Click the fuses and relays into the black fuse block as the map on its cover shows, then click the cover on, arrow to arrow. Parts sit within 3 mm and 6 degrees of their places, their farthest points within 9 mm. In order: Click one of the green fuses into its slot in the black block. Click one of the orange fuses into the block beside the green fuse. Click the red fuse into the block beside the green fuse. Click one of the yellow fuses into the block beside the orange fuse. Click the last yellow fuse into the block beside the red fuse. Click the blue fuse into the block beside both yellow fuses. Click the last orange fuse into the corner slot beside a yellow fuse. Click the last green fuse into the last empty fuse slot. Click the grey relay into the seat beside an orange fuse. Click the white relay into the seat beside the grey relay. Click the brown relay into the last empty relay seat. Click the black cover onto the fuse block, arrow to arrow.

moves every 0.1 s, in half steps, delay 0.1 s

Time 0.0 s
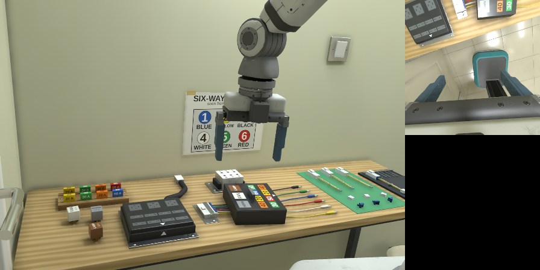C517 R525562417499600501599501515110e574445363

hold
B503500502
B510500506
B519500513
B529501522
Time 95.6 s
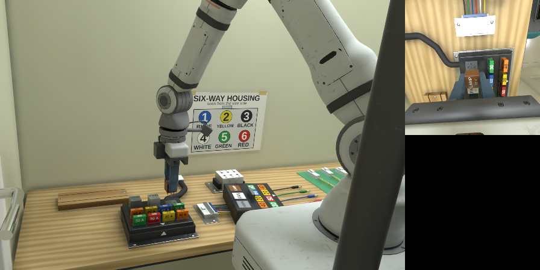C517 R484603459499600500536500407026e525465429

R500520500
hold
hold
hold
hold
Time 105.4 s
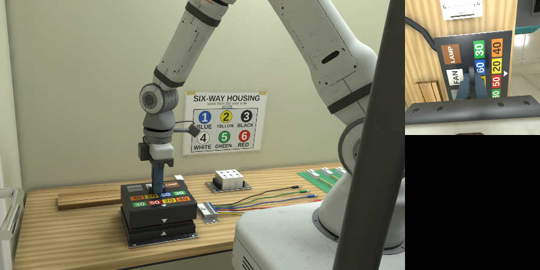C517 R476599448500600501536501407009e522464423

R500510500
R500512500499500502500
R500510500
R500510500
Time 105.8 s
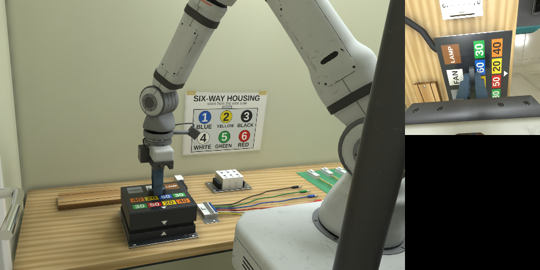C517 R476601448500600500536500407009e521465423

R500508500
R500504500
hold
hold
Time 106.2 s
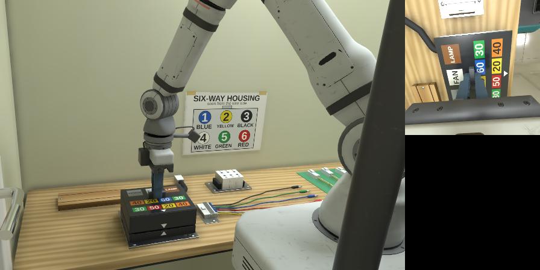C517 R476603449499600500536500407009e520466424

R501506498
R500514500
R500516500
R500522500
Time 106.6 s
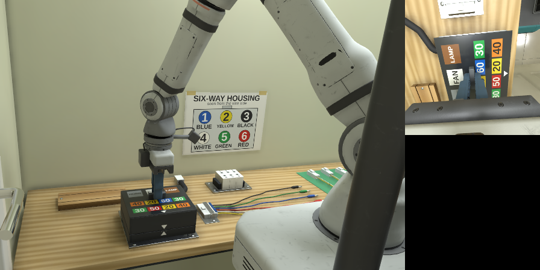C517 R476603448499600500536501407009e520466424

R500528500
R500530500
R500532500
hold
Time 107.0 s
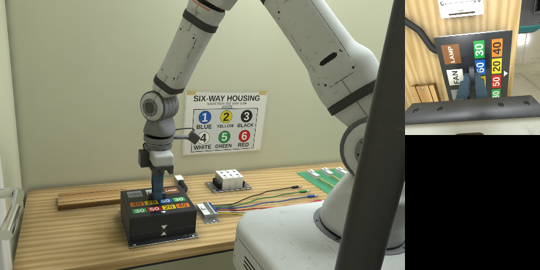C517 R476604448499600501536501407009e519466424

R500524500
R500516500
R500506500
R500498500
R500496500
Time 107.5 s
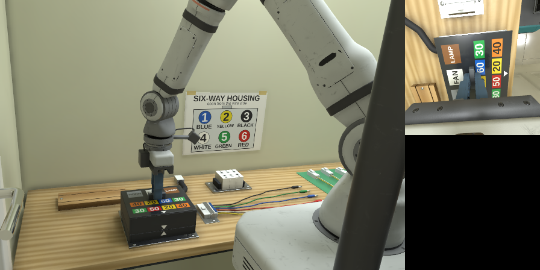C517 R476604448499600501536501407009e520466424

hold
hold
R500498500500500500525
hold
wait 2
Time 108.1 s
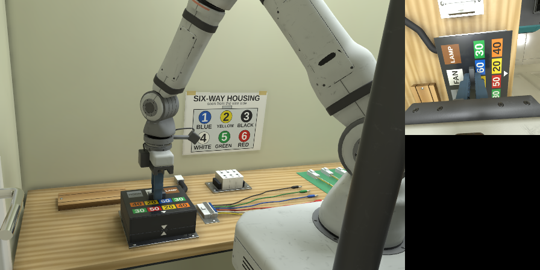C517 R476604448499600501536501407009e520466424

hold
hold
hold
hold
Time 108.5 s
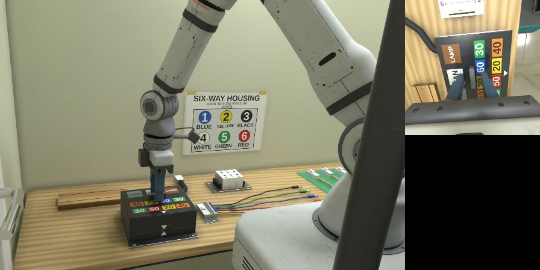C517 R476603448499600501536501407034e520466424

R500490500500500500536
R500476500
R503450499
R503430499
R500420500
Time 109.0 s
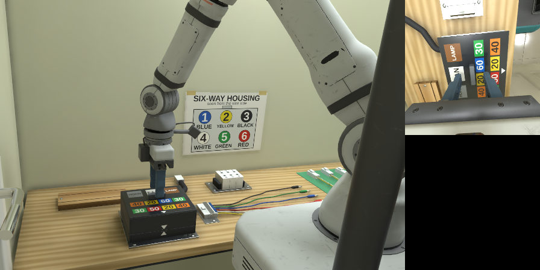C517 R476596448499600501536501407052e525461421

R500424500
R500442500
R500462500
R499482502
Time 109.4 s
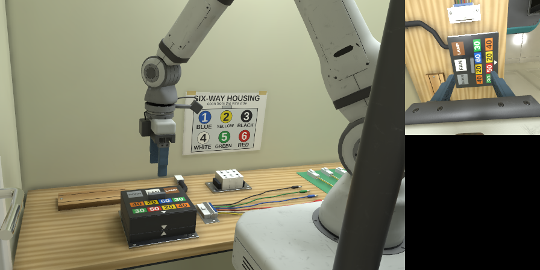C517 R476583448499600501536501407070e532456417

hold
R500500500
hold
hold
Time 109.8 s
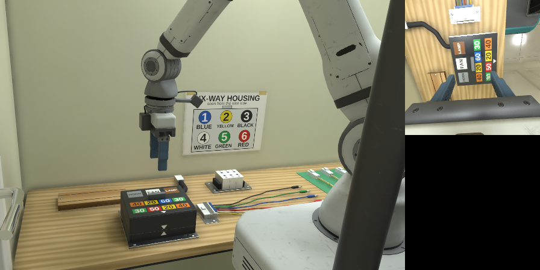C517 R476581449499600500536501407070e533455417

hold
hold
hold
hold
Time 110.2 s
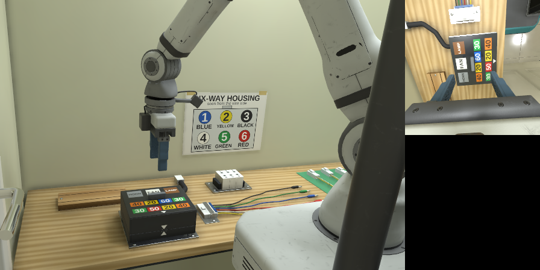C517 R476581448499600500536501407070e533455417

hold
hold
hold
hold
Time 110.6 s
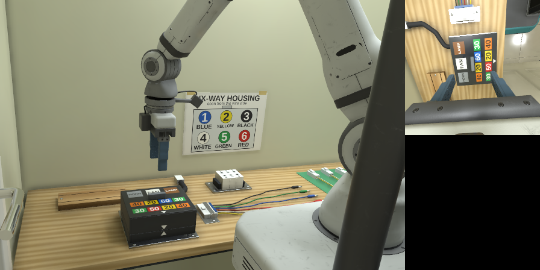C517 R476581448499600500536501407070e533455417

done
